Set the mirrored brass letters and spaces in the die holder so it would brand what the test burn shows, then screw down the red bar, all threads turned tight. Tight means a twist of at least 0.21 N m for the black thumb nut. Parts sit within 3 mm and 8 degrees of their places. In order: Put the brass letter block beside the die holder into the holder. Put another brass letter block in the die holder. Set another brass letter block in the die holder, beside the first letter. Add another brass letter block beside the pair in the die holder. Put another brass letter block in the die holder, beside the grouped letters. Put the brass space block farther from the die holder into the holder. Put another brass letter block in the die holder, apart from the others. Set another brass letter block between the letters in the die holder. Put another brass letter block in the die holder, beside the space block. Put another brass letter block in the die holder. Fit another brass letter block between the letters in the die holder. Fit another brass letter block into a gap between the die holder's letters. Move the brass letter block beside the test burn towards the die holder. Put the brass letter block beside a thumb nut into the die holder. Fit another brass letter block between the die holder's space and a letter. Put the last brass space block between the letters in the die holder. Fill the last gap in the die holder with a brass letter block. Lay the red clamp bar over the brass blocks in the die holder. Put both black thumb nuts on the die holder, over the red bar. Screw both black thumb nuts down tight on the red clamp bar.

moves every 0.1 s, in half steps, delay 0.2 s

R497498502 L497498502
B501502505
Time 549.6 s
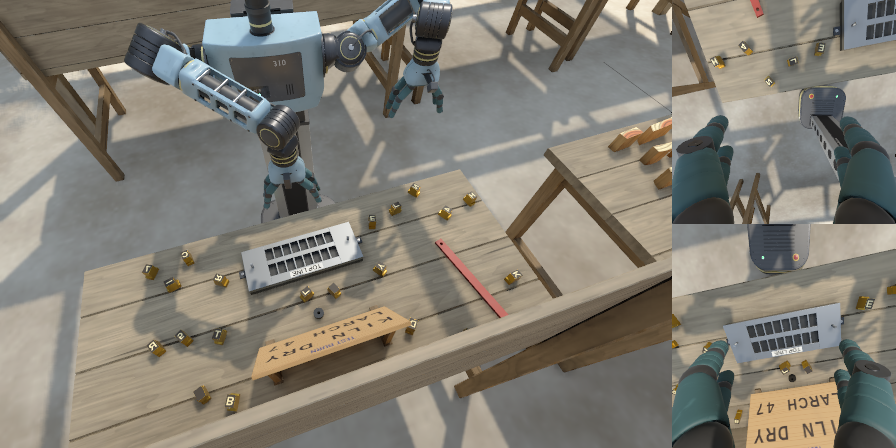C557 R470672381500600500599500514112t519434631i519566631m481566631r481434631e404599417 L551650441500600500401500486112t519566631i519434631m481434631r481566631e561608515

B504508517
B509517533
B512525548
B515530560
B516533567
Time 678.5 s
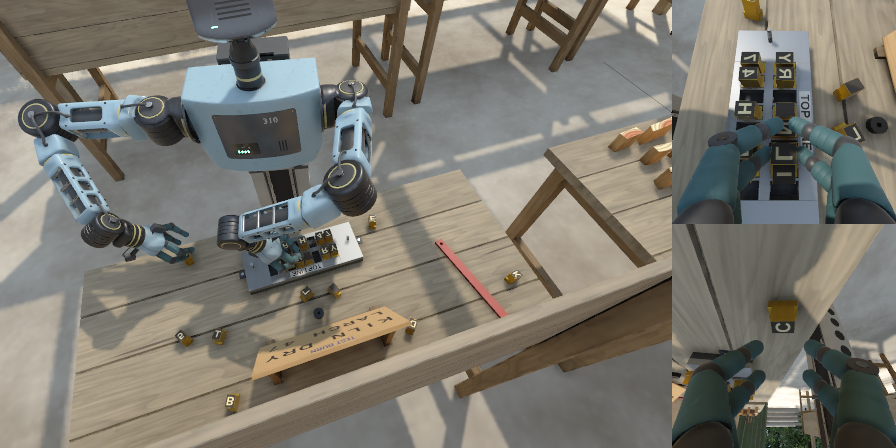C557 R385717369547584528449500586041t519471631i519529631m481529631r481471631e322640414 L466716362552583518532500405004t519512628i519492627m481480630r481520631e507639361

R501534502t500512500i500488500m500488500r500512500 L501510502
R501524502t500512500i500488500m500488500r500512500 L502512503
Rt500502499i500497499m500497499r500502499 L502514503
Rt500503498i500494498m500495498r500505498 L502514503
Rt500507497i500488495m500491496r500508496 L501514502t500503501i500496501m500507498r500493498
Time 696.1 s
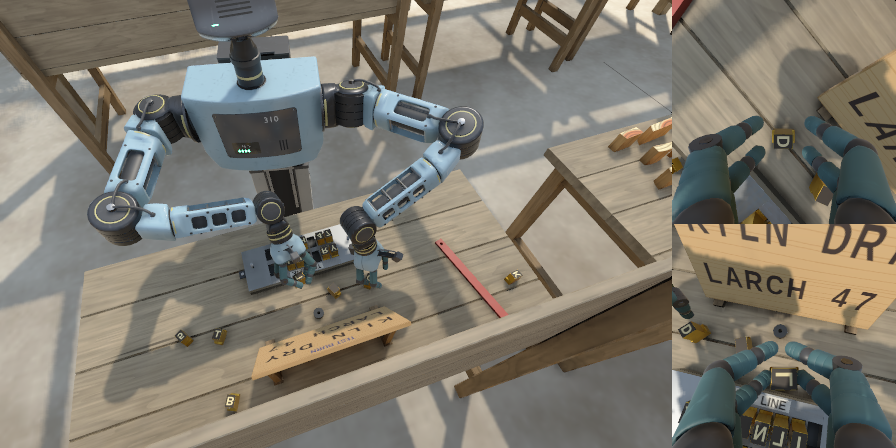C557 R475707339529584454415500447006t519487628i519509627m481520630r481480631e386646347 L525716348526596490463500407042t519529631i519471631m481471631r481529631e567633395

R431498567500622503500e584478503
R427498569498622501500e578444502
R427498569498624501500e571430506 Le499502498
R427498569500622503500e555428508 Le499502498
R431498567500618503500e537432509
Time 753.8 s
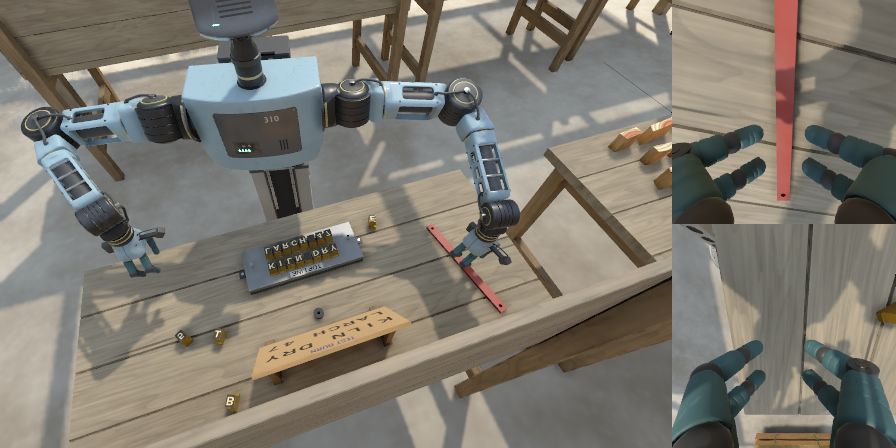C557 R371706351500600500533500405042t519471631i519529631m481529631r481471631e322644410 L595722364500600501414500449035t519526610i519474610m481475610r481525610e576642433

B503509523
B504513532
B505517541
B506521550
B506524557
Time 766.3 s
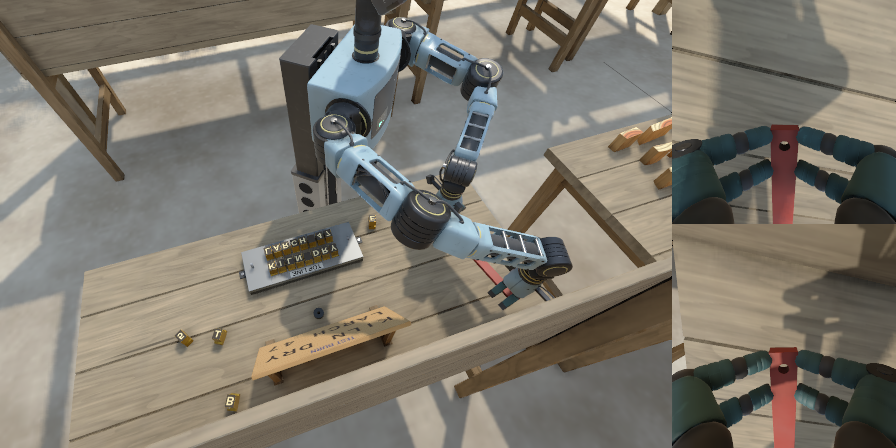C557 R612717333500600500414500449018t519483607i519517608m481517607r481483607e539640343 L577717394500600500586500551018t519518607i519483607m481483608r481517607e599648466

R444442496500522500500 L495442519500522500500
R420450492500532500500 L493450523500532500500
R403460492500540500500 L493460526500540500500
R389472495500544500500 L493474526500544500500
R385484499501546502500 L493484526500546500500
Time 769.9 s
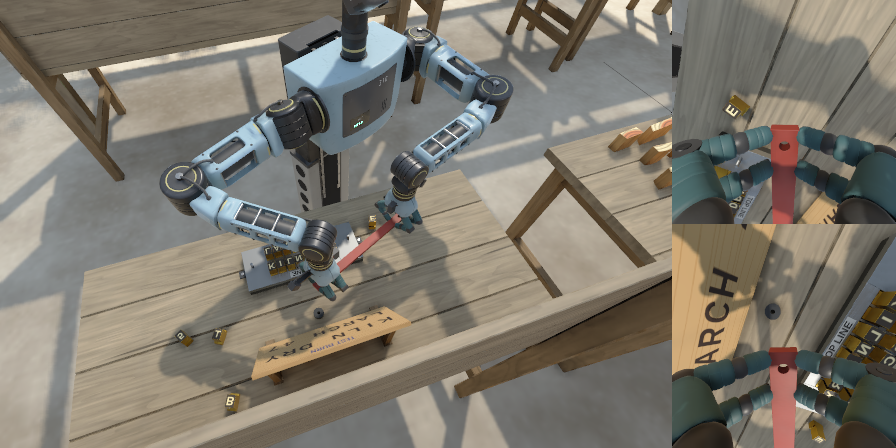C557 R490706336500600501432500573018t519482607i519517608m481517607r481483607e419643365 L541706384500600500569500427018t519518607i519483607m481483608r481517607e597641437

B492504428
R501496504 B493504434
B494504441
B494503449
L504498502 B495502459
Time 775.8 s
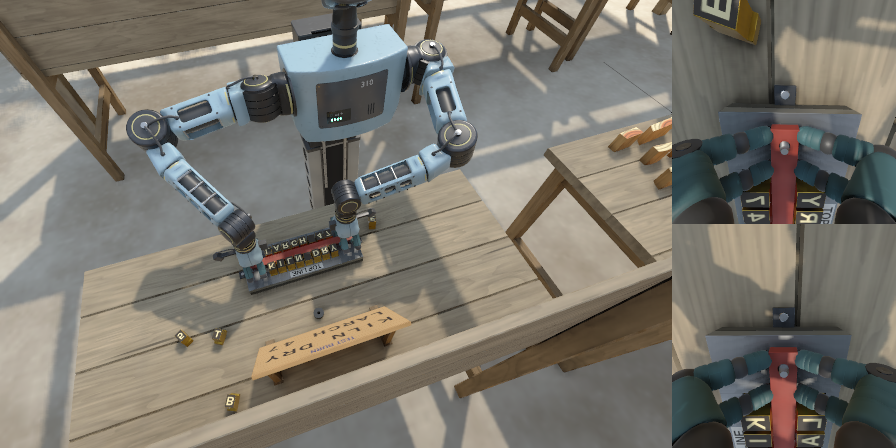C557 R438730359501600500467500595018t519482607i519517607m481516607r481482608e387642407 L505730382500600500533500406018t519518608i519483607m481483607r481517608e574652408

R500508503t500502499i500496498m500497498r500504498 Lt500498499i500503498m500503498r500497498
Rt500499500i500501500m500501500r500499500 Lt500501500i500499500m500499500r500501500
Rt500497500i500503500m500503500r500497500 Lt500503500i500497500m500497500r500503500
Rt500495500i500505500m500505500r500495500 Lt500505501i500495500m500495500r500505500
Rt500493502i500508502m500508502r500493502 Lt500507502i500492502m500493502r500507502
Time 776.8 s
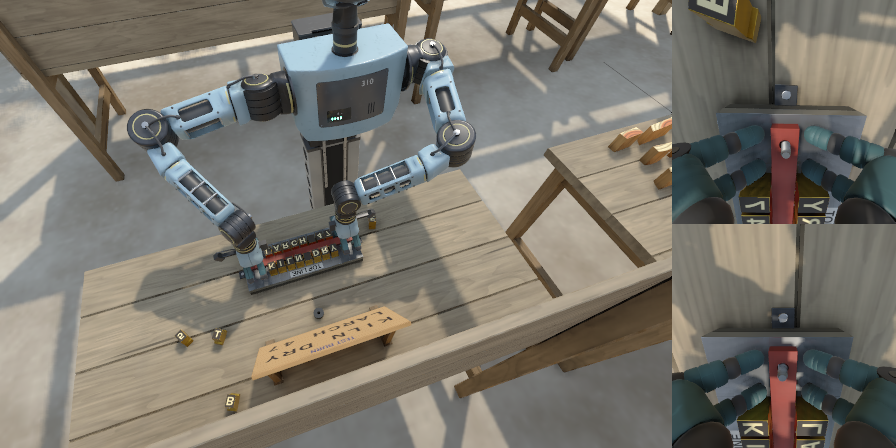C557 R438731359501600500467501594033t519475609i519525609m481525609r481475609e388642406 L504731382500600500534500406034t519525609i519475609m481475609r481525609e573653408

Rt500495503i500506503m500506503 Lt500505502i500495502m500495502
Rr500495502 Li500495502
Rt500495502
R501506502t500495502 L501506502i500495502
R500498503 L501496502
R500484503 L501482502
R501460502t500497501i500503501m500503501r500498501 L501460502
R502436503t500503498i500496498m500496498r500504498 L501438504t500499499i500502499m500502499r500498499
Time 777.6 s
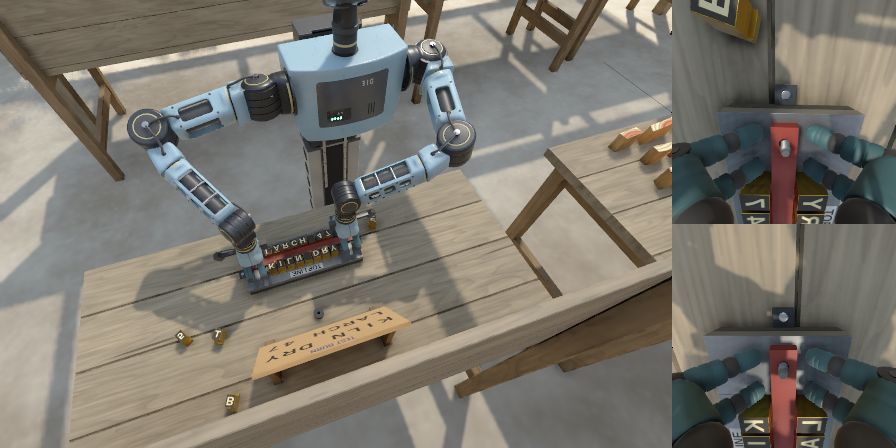C557 R438730359501600500467500594037t519473611i519527611m481527611r481473611e387642407 L504730382500600500534500406037t519527611i519473611m481473611r481527611e573653408

R502426506t500508496i500489495m500489495r500511495 L502426506t500494497i500508496m500508496r500492496
R501430504t500502499i500499499m500498499r500501499 L502430506t500498499i500503499m500503499r500497499
R500452503t500503498i500495497m500495497r500504497 L502450503t500495497i500507496m500507496r500493496
R501474502t500497501i500504501m500504501r500496501 L500474500t500502501i500497501m500497501r500503501
R501490502r500497501 Lt500502501
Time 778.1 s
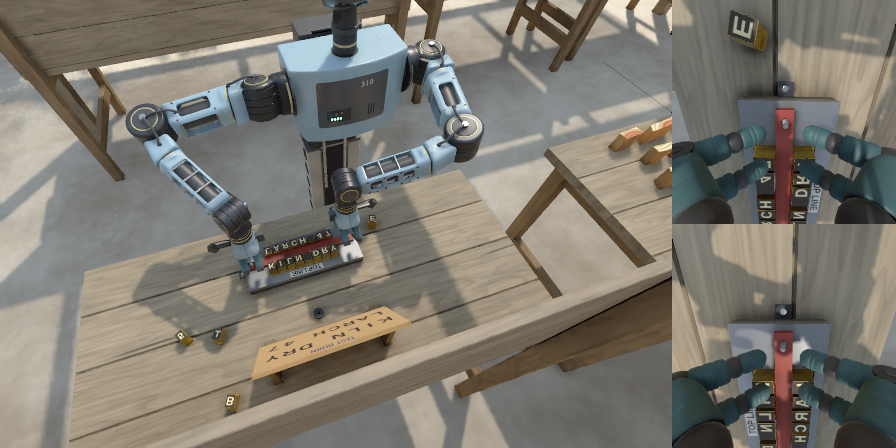C557 R438717359501600499467501594029t519477610i519522609m481522609r481478609e385642411 L504717382500600500534500406031t519524610i519477609m481477609r481523609e575647407

L501498502t500503501
Rt500499500
Li500499500
Rm500501500
hold
Lt500505507i500495507m500495507r500505507
Lt500517517i500482517m500482517r500518517
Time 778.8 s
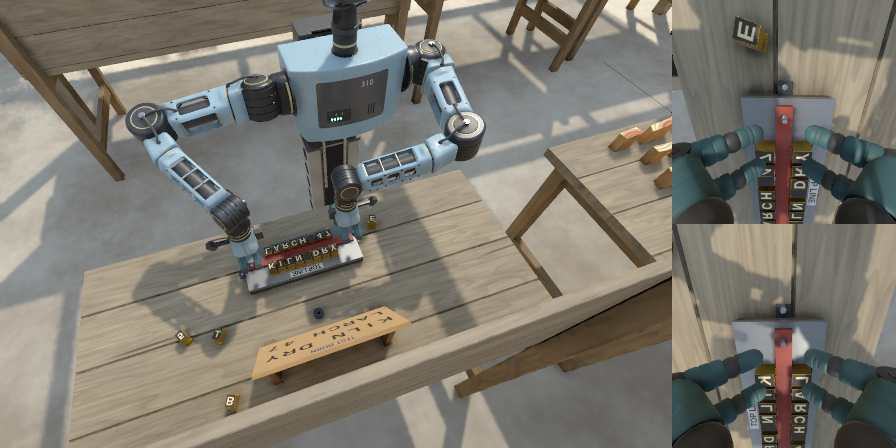C557 R438715359501600500467500594034t519474610i519525610m481525610r481475610e385642412 L504715382500600500534500406035t519526610i519474610m481475610r481525610e576646407

Lt500530520i500469520m500468520r500532520
Lt500532514i500469515m500469515r500531515
Lt500521505i500475506m500475506r500525506
hold
Lt500504499
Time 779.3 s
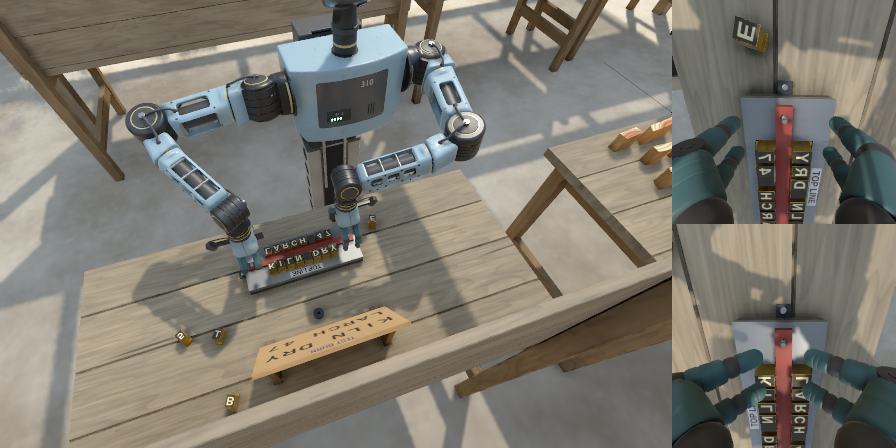C557 R438715359501600500467500594034t519474610i519525610m481526610r481475610e385642412 L504715382500600500534500406100t519559632i519443631m481443631r481557631e576646407

hold
hold
Rt500495507i500506507m500505507r500495507 Lt500501500
R501498502t500483517i500518517m500518517r500482517
Rt500470520i500532520m500531520r500468520
Rt500468513i500531515m500531515r500469515
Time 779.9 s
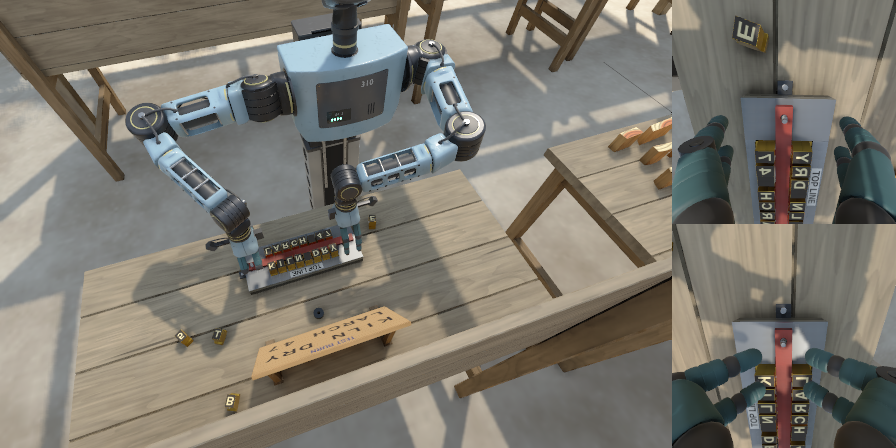C557 R438715359501600500467500594037t519473612i519526611m481527611r481474611e385642412 L504715382500600500534500406112t519566631i519434631m481434631r481566631e576646407

Rt500479505i500525506m500525506r500475506
hold
Rt500495500
Rt500497500
hold
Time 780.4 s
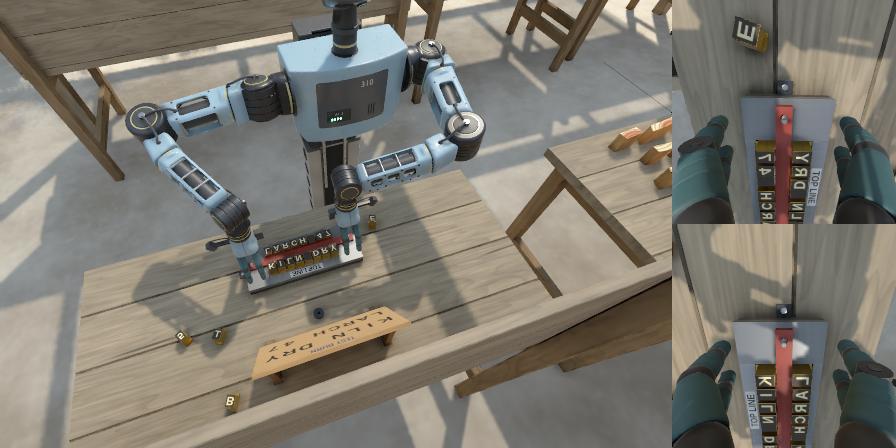C557 R438715359501600500467500594112t519436631i519565631m481565631r481435631e385642412 L504715382500600500534500406112t519566631i519434631m481434631r481566631e576646407

B500497502
B499491505
B498483508
B498477511
B497471515
B497465518
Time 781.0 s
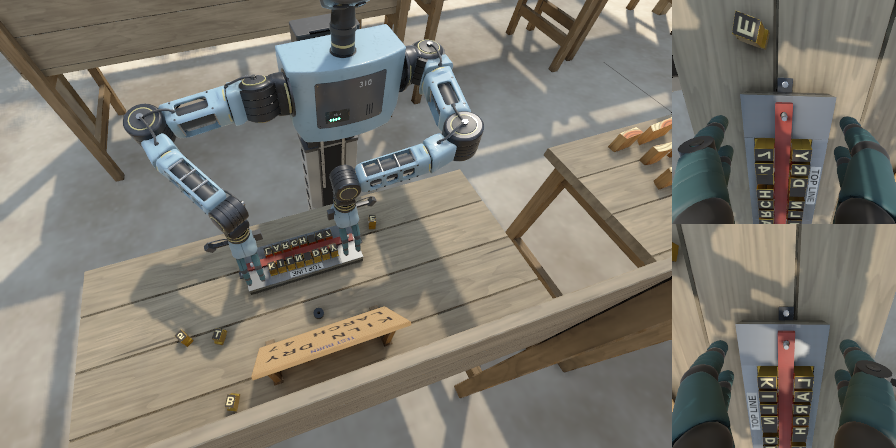C557 R437715358500600500466500594112t519434631i519566631m481566631r481434631e382642410 L503715381500600500535500406112t519566631i519434631m481434631r481566631e573646407

B497459521
B496455523
B496450525
B496446527
B496443528
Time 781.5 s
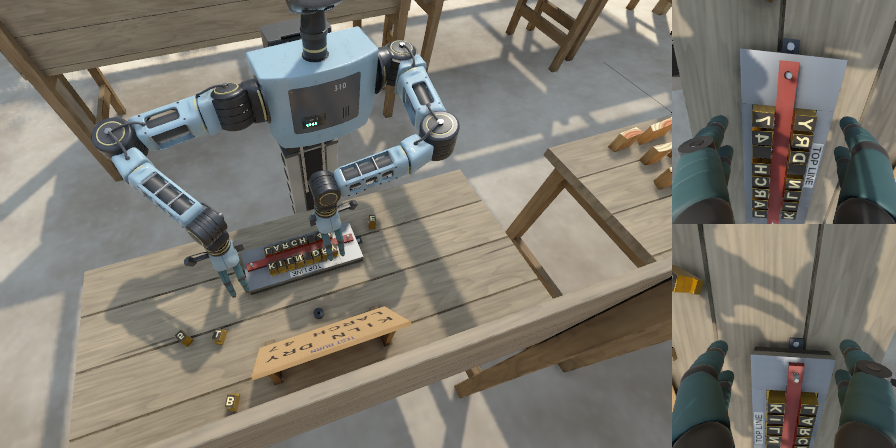C557 R425715348501600500460500591112t519434631i519566631m481566631r481434631e368642397 L490715377500600500541500409112t519566631i519434631m481434631r481566631e558646407

B495442530
B495440531
B495439531
B495439531
B496439531
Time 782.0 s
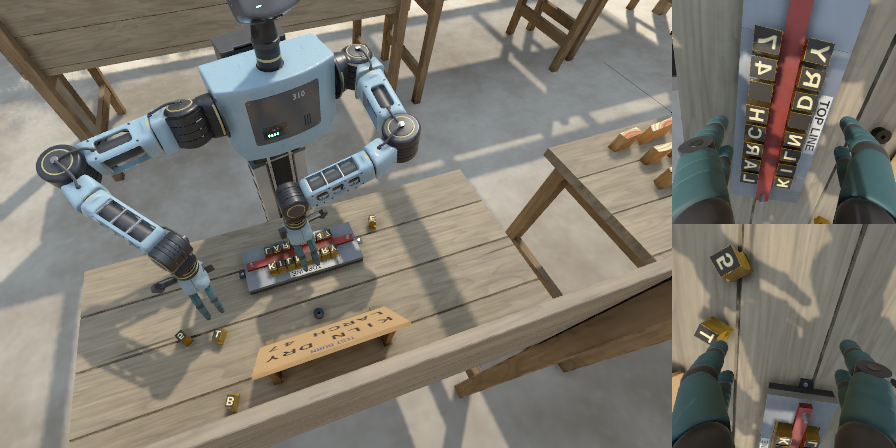C557 R409715332501600500450500587112t519434631i519566631m481566631r481434631e347642374 L470715368500600500551500414112t519566631i519434631m481434631r481566631e535646406

B496440530
B496443529
B495446527
B496450525
B496454524
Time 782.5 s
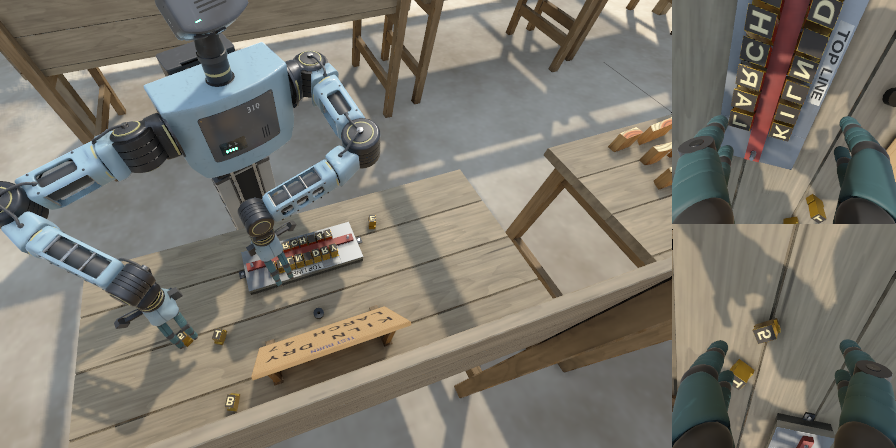C557 R394716314501600500440500580112t519434631i519566631m481566631r481434631e329642348 L451715355500600500560500420112t519566631i519434631m481434631r481566631e512646401

B497459521
B497464518
B497469515
B497475513
B498482509
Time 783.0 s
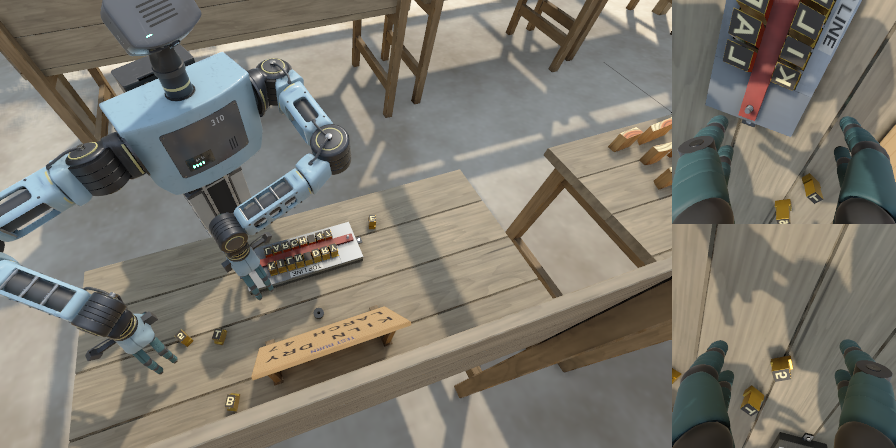C557 R386715300501600500434500575112t519434631i519566631m481566631r481434631e317642328 L439715346500600500566500425112t519566631i519434631m481434631r481566631e495646396

B499489506
hold
hold
hold
hold
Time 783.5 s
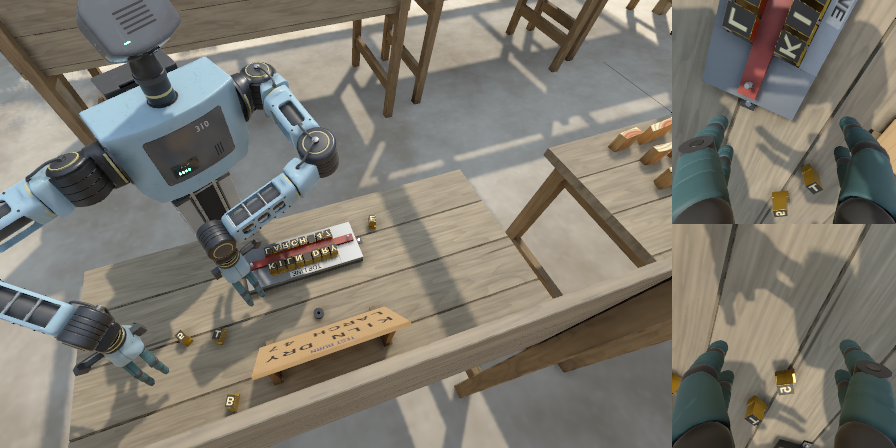C557 R382715293501600500432500573112t519434631i519566631m481566631r481434631e313642320 L433715342500600500569500428112t519566631i519434631m481434631r481566631e489646394

hold
hold
hold
hold
hold
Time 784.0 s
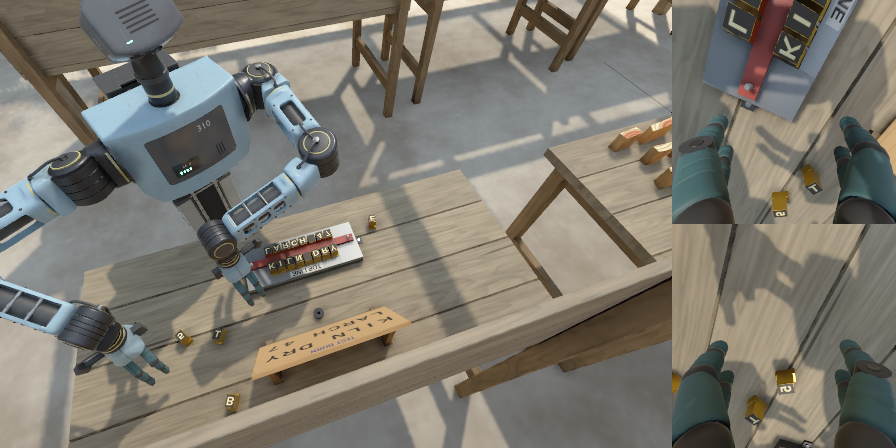C557 R382715294501600500432500573112t519434631i519566631m481566631r481434631e312642321 L434715342500600500569500428112t519566631i519434631m481434631r481566631e488646394

R500488503
R500478503498504501500t500505500i500495500m500495500r500505500
R501476502498510501500
R504482502497518502500i500495500m500495500
R508490501495530507500t500504500i500495500m500495500r500504500
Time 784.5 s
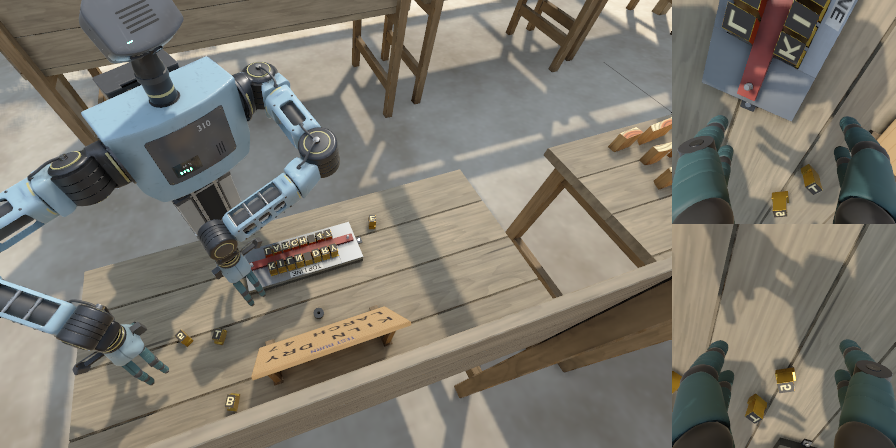C557 R382714294500600500432500573112t519435631i519565631m481565631r481435631e312642321 L434715342500600500569500428112t519566631i519434631m481434631r481566631e489646394

R513496500493544511500t500504500i500495500m500495500r500504500
R519498498492560516500t500504500i500495500m500495500r500504500
R523500497493576521500t500504500i500495500m500496500r500504500
R531498494494590525500t500504500i500496500m500496500r500504500
R537498492497602528500t500504500i500496500m500496500r500504500
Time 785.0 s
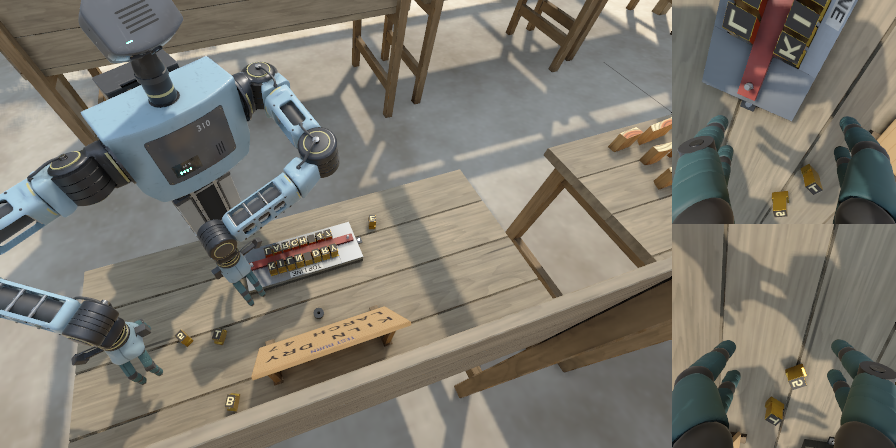C557 R384712293494600497453500588098t519442632i519557631m481557631r481442631e316641317 L434715342500600500569500428112t519566631i519434631m481434631r481566631e489646394

R541498488501610530500t500504500i500496500m500496500r500504500e600478442
R545500486506614531500t500504500i500495500m500496500r500504500e603480450
R543498484512616529500t500504500i500495500m500496500r500504500
R543498484515616526500t500504500i500495500m500496500r500504500
R542498482520616522500t500504500i500495500m500496500r500504500
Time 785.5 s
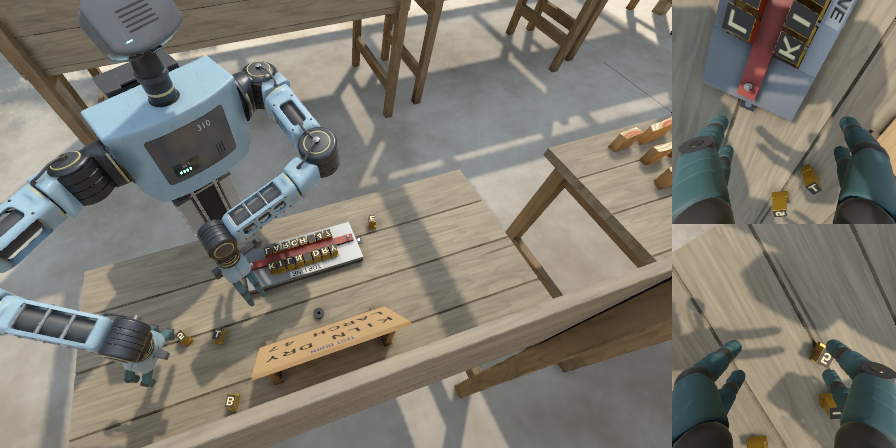C557 R390712291476597506518498598087t519448632i519551631m481552631r481447631e334637305 L434715342500600500569500428112t519566631i519434631m481434631r481566631e488645394

R540500484525616519500t500504500i500495500m500495500r500504500
R540500484527618515500t500504500i500495500m500495500r500504500
R540500484530618509500t500504500i500495500m500495500r500504500
R542500482531618504500t500504500i500495500m500495500r500504500
R546500481532616498500t500504500i500495500m500495500r500504500
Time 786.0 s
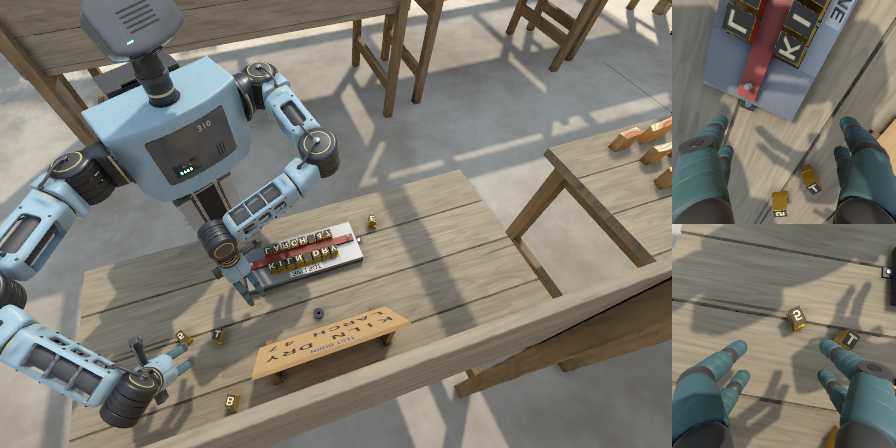C557 R401712288483587546591497540073t519455631i519544631m481545631r481453631e348639301 L434715342500600500569500428112t519566631i519434631m481434631r481566631e488646394

R551500478529616492500t500504500i500495500m500495500r500504500e466518509
R560500476527616486500t500504500i500495500m500495500r500504500e454512513
R577500468525616480500t500504500i500495500m500495500r500504500
R592498461521612478500t500505500i500495500m500495500r500505500
R605500456517602476500t500505500i500495500m500495500
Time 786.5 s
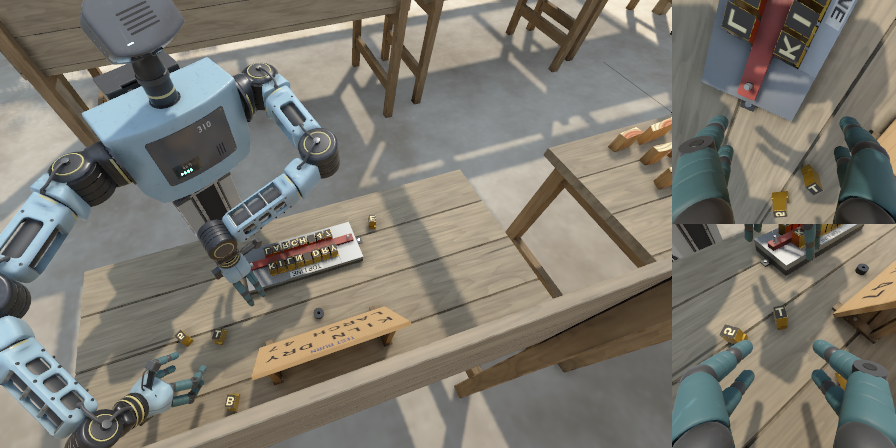C557 R413712283533573560589497455060t519461631i519537631m481539631r481459631e345643302 L434716342500600500569500428112t519566631i519434631m481434631r481566631e489646394

R611500454513590477500t500505500i500495500m500495500r500505500e504508499
R610498455508574481500t500505500i500495500m500495500r500505500e527500492
R602500458503560485500t500505500i500495500m500495500r500505500e537500489
R589512464501544489500t500506500i500495500m500495500r500505500e545514490
R573524471498530491500t500506500i500495500m500495500r500505500e555518490
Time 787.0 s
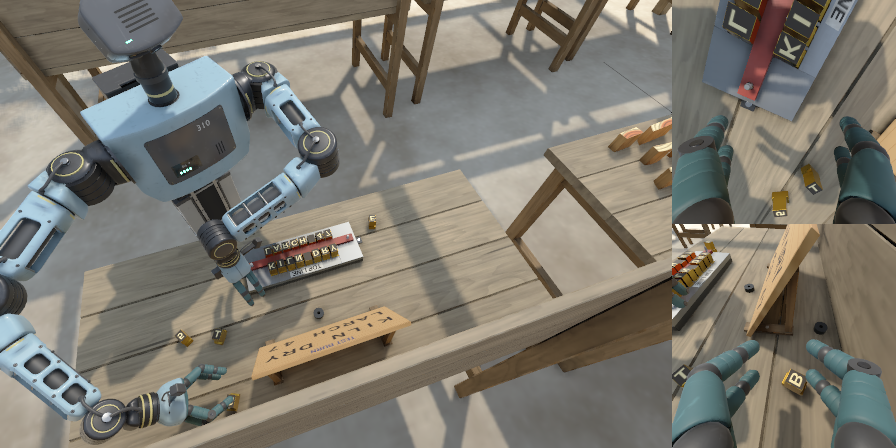C557 R436712273576558528536497407046t519468632i519530631m481532631r481465631e342645303 L434715342500600500569500428112t519566631i519434631m481434631r481566631e489645394

R548534480498518494500t500506500i500494500m500495500r500505500e552520492
R527536492t500506500i500494500m500494500r500505500
R510528500t500506500i500494500m500494500r500506500
Rt500506500i500494500m500494500r500506500
Rt500506500i500494500m500494500r500506500
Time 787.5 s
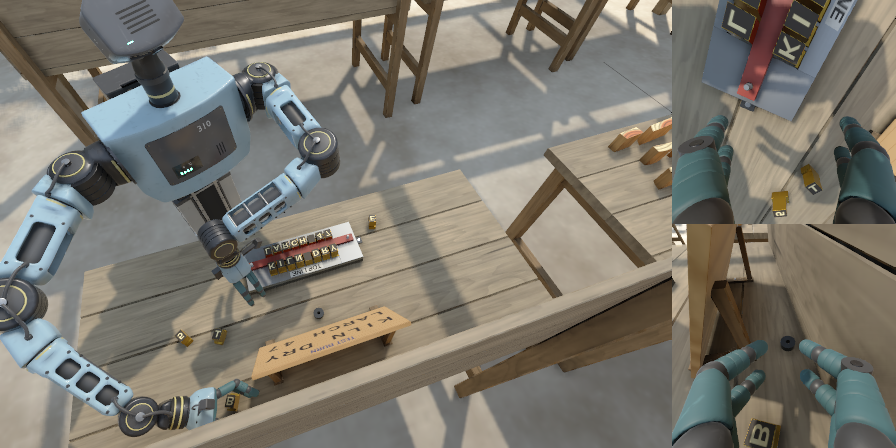C557 R450717265584553511514498401030t519477632i519523631m481525631r481471631e353648301 L434715342500600500569500428112t519566631i519434631m481434631r481566631e488646394

Rt500506500i500494500m500494500r500506500
Rt500506500i500494500m500494500r500506500
Rt500506500i500494500m500494500r500506500
Rt500506500i500494500m500494500r500506500
Rt500506500i500494500m500494500r500506500
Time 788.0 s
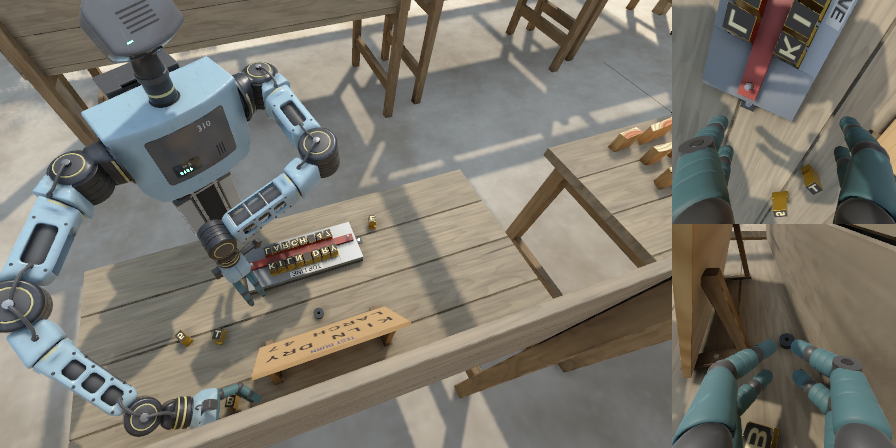C557 R451719265584553510514497401012t519486632i519514631m481516631r481480631e353649301 L434715342500600500569500428112t519566631i519434631m481434631r481566631e488646394

Rt500506500i500494500m500494500r500506500
R501500504i500495500m500494500r500506500
R500510503500500503500m500495500r500506500
R502522503498498504500t500502499r500506500
R508530504498498507500i500497499
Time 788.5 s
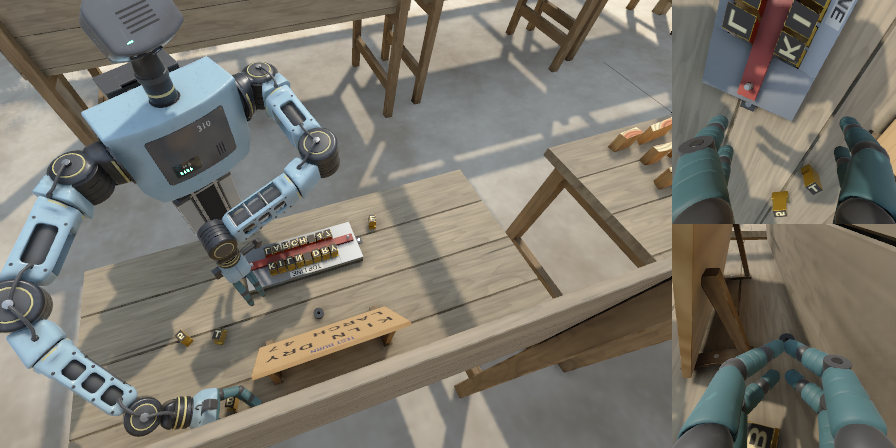C557 R451719265584553510514497401000t519494632i519507632m481508631r481488631e353649301 L434715342500600500569500428112t519566631i519434631m481434631r481566631e488646394

R521530507498498507500t500505498i500493497m500495498r500504498
R549520515
R578508522
R598500528
R601498528r500504498
